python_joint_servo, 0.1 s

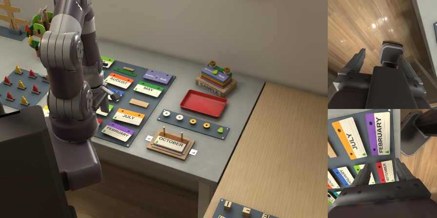R joints 28 3 52 122 -5 4 -69, 247 -289 53, 0 -1 -100, -72 69 0, 68. L joints 7 31 17 101 0 31 -7, 451 236 100, 0 0 -100, 0 -100 0, 94. Torso joints 724. Base. Camera -987 -96 1235, 69 -24 -69, -35 -94 -3
right.servo_j([0.490, 0.052, 0.900, 2.122, -0.089, 0.065, -1.211])
right.gripper.move(0.068)
left.servo_j([0.120, 0.542, 0.303, 1.755, -0.004, 0.542, -0.117])
left.gripper.move(0.094)
torso.move(0.724)
base.move(0.000, 0.000, 0.000)

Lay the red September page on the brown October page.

right.servo_j([0.310, 0.106, 0.870, 2.093, 0.018, 0.062, -1.142])
left.servo_j([0.121, 0.538, 0.303, 1.756, -0.001, 0.544, -0.120])
torso.move(0.723)
